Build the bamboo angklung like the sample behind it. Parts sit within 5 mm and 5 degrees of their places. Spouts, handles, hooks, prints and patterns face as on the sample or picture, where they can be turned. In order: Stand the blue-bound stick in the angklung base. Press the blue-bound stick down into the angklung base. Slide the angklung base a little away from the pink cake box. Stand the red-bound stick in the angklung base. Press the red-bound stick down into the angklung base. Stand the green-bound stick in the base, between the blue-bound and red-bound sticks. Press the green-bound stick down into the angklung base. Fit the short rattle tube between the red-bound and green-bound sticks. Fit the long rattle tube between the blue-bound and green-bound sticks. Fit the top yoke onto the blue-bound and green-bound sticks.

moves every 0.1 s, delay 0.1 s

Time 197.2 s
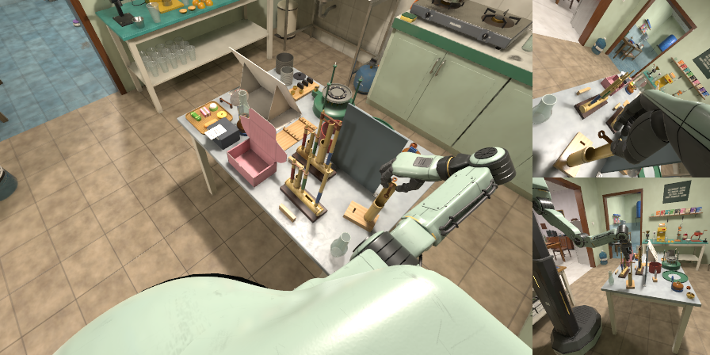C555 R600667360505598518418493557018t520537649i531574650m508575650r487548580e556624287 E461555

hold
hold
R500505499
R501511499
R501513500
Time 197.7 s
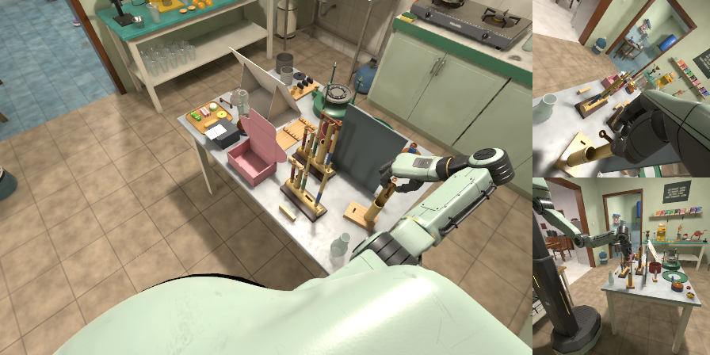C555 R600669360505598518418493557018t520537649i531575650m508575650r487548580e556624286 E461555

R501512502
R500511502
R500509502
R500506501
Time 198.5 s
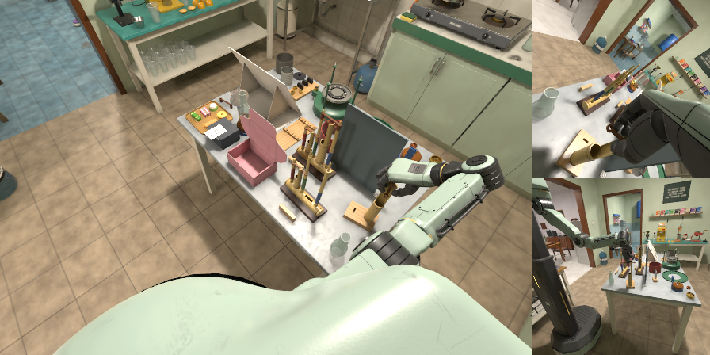C555 R600675361505598518418493557017t520538649i531574650m508575650r487548580e556624287 E461555

Rt500505500
Rt500505500i500494500m500495500
Rt500504500i500494500m500495500
Rt500504500i500494500m500495500
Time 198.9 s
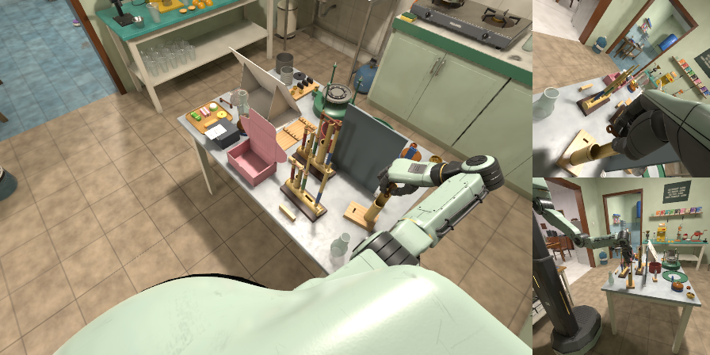C555 R600675361505598518418493557006t520543649i531567651m508568650r487548580e556624287 E461555

Rt500499500i500499499m500495500
Rt501508497i499495498m500498498r500501499
Rt501516495i498493497m499496497r500500497
Rt502522492i498490496m499493495r500500496
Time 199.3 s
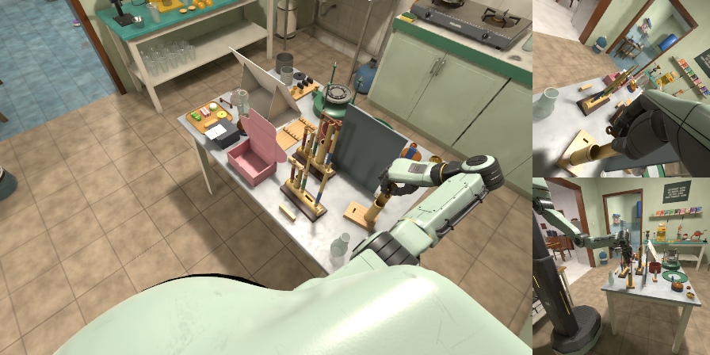C555 R600675361505598518418493557004t519543649i531566650m508567650r487549578e556624287 E461555

Rt502520493m499492496
Ri498490496r500500497
R500498500r500500497
R500494500r500500497
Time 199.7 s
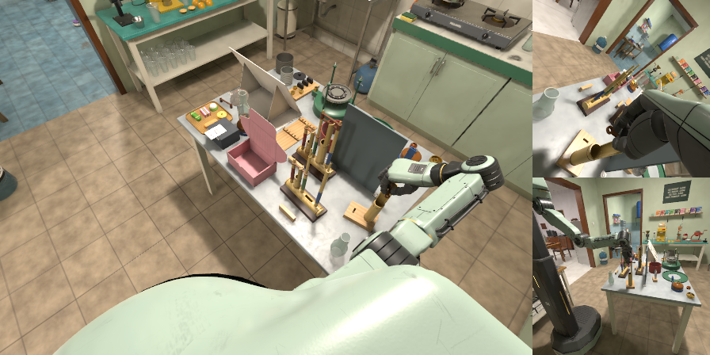C555 R600675361505598518418493557003t519544648i531565650m508567649r487548574e556624287 E461555

R500489500r500501497
R500483500r500501497
R500479500
R500481499t503519493r500501497
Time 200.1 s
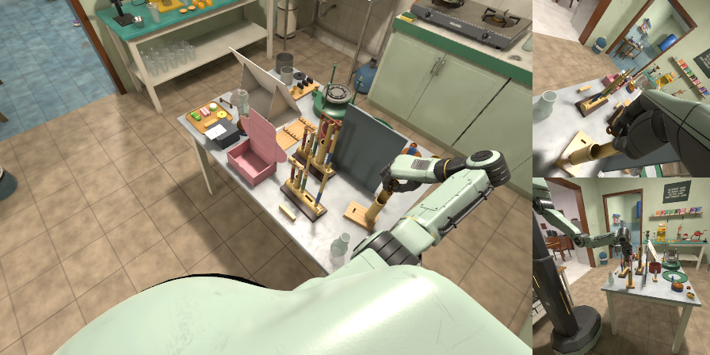C555 R600668361505598518418493557003t519544648i531565650m508567649r487549570e557623287 E461555

R500486499
R500493500
Rr500502499
R499500500
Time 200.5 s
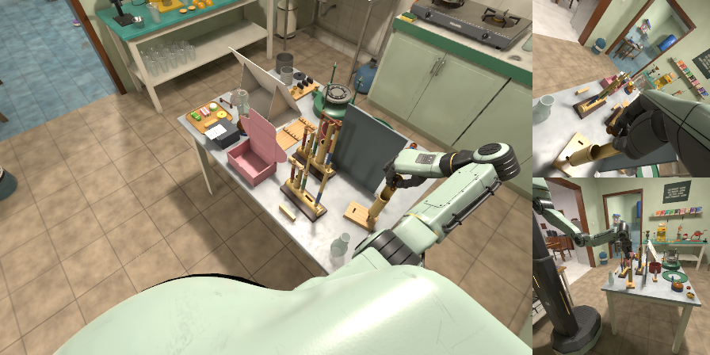C555 R600664361505598518418493557002t519544648i531565650m508567649r487551568e557623287 E461555

hold
hold
hold
hold
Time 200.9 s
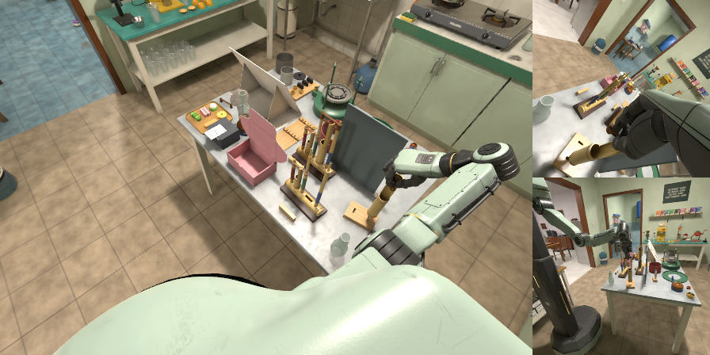C555 R600664361505598518418493557002t519544648i531565650m508567649r487552568e557623287 E461555

R498499501500502500500
R495498503500505500500
R491497506500509500500
R488495509500513500500
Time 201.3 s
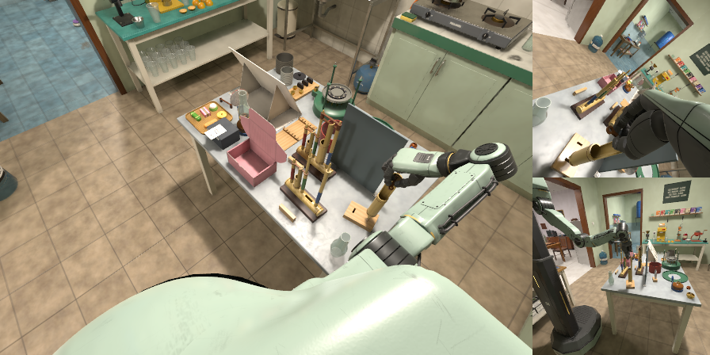C555 R598664362506598517423493564002t519544648i531565650m508567649r487552568e554626287 E461555

R486495511500516500500
R484494511500517500500
R484494511500517500500
R484494512501517500500
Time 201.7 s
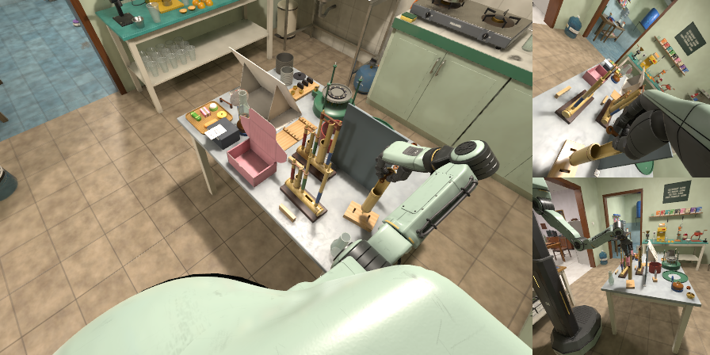C555 R592661367510598515442494581002t519544648i531565650m508567649r487552568e546634285 E461555

R484494512501518500500
R484494512500518500500
R484494511500517500500
R484495511500517499500
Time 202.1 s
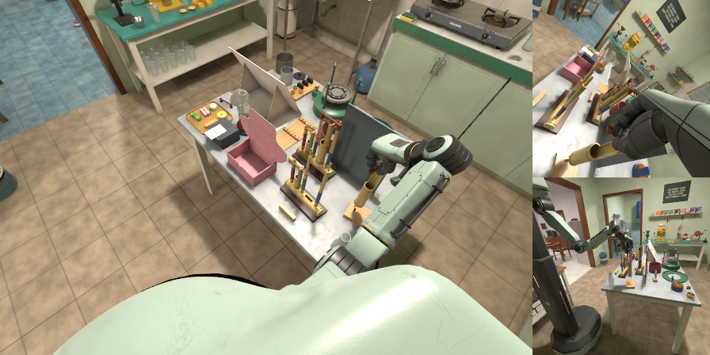C555 R585659372514598512466493594002t519544648i531565650m508567649r487552568e537640284 E461555

R485495512500518499500
R484494512501518500500
R484493512501517500500
R484494512500517499500
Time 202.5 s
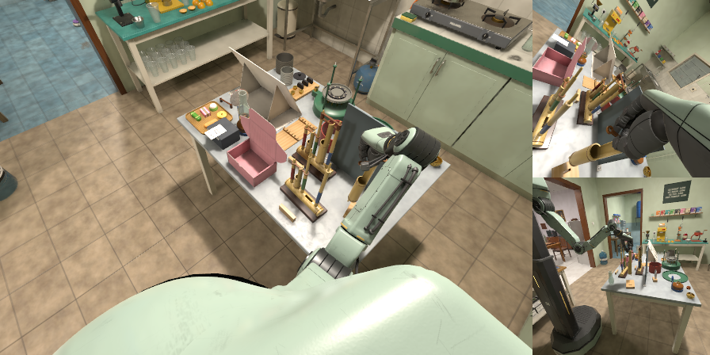C555 R579656377517598508492493599002t519544648i531565650m508567649r487552568e529644285 E461555

R485494512500518499500
R485494512500518500500
R484495512500517500500
R484494512500517499500
